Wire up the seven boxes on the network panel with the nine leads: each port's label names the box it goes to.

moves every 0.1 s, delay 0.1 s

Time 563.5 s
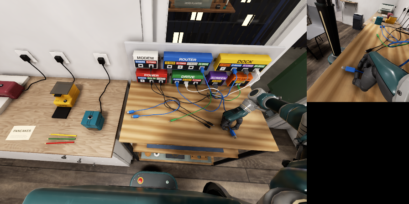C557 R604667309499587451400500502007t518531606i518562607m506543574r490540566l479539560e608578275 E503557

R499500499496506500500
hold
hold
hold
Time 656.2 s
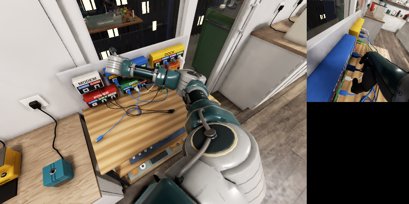C551 R477623395487592536591497541034t516514609i515580611m506543574r490541566l478539560e537587340 E454552

R510482485500499500500e515490502
R518478477501497501500e528476504
R522481475502493501500e537471502
R521488478502488502500e541477496
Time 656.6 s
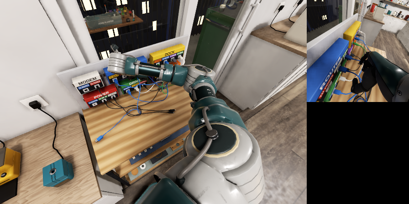C551 R483615387484592537589497546034t515514609i515580611m506543574r490541566l478539560e548579341 E454552

R517495483502484503500
R515497486503482503500
R515499488503482503500
R515499488502482503500
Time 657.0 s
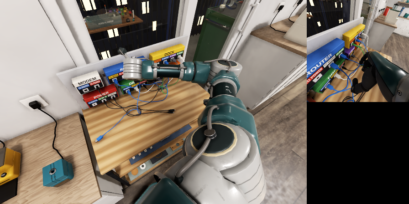C551 R490614381471589535575498567034t515514609i515580611m506543574r490541566l478539560e566571336 E454552

R515500488502482503500
R515501488502482504500
R516502489501482504500
R516503489501482503500
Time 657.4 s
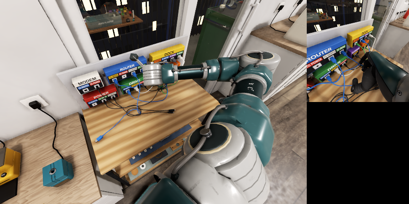C551 R495614376458587527554500584034t515514609i515580611m506543574r490541566l478539560e581557327 E454552

R515504490501481503500
R514505491500481503500
R515505491500482503500
R515506492500482503500
